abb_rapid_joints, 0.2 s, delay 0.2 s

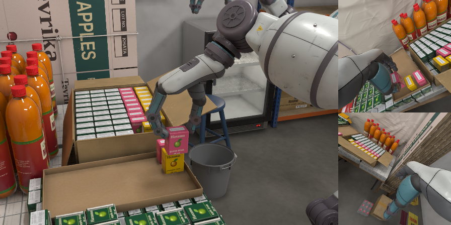R joints -25 79 107 119 96 -98 19, 451 -559 428, 0 0 -100, 100 0 0, 119, tips 21 -14 152, 30 130 154, 6 130 155. L joints 131 43 -81 109 61 -85 67, 793 109 275, 6 0 -100, -100 -3 -6, 42, tips 21 -27 153, 34 -89 154, 9 -89 154. Torso joints 314. Base. Camera 992 775 622, -24 -88 -41, -96 26 0
T_ROB_R: MoveAbsJ [-25.1,79.0,106.8,119.2,96.2,-98.4,18.8], vmax, fine, tool0;
T_ROB_R: g_MoveTo 119.0;
T_ROB_R: Set_thumb [21.3,-13.6,151.9];
T_ROB_R: Set_index [29.9,129.6,153.6];
T_ROB_R: Set_middle [5.8,130.3,154.5];
T_ROB_L: MoveAbsJ [130.6,43.0,-81.5,109.1,61.2,-84.8,67.5], vmax, fine, tool0;
T_ROB_L: g_MoveTo 42.3;
T_ROB_L: Set_thumb [21.4,-26.6,153.1];
T_ROB_L: Set_index [33.9,-89.2,154.1];
T_ROB_L: Set_middle [9.0,-89.3,154.0];
Set_torso [314.0];
Set_base [0.0,0.0,0.0];

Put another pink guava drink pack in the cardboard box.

T_ROB_R: MoveAbsJ [-25.2,78.8,106.6,119.4,96.1,-98.2,18.9], vmax, fine, tool0;
T_ROB_R: Set_thumb [21.2,-13.5,151.9];
T_ROB_L: MoveAbsJ [131.1,34.8,-82.8,106.8,53.8,-84.0,72.4], vmax, fine, tool0;
T_ROB_L: g_MoveTo 27.3;
T_ROB_L: Set_thumb [21.6,-35.5,151.1];
T_ROB_L: Set_index [33.5,-84.9,153.4];
T_ROB_L: Set_middle [8.8,-85.0,153.1];
Set_torso [316.3];
Set_base [0.0,-0.1,0.0];
